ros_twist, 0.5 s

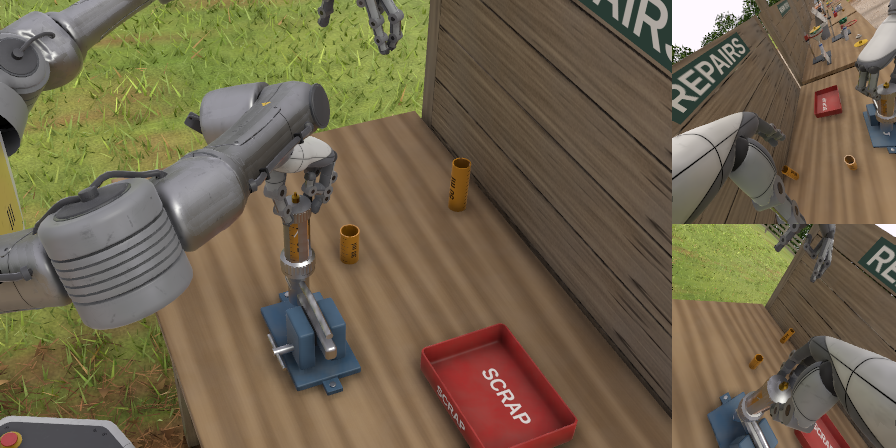R 536 78 237, 1 -1 -100, 61 79 0, 30, tips 15 27 133, 25 76 136, 5 70 134, -12 46 60. L 597 365 350, 0 0 -100, -85 52 0, 104, tips 9 10 133, 26 -112 135, 6 -113 135, -11 -44 71. Base. Camera 638 -883 1036, -4 76 -65, 100 5 0

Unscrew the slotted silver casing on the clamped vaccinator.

right_twist: {linear: {x: 0.000, y: -0.001, z: 0.001}, angular: {x: 0.01, y: 0.00, z: 0.09}}
right_gripper: {position: 0.015}
right_thumb: {thumb_x: 0.006, thumb_y: 0.002, thumb_z: -0.002}
right_index: {index_x: 0.001, index_y: 0.003, index_z: 0.000}
right_middle: {middle_x: 0.000, middle_y: 0.000, middle_z: 0.000}
right_ring: {ring_x: 0.000, ring_y: 0.000, ring_z: 0.000}
left_twist: {linear: {x: -0.001, y: 0.001, z: 0.001}, angular: {x: 0.00, y: 0.00, z: 0.00}}
left_gripper: {position: 0.104}
left_thumb: {thumb_x: 0.000, thumb_y: 0.000, thumb_z: 0.000}
left_index: {index_x: 0.000, index_y: 0.000, index_z: 0.000}
left_middle: {middle_x: 0.000, middle_y: 0.000, middle_z: 0.000}
left_ring: {ring_x: 0.000, ring_y: 0.000, ring_z: 0.000}
cmd_vel: {linear: {x: -0.001, y: 0.000}, angular: {z: -0.001}}
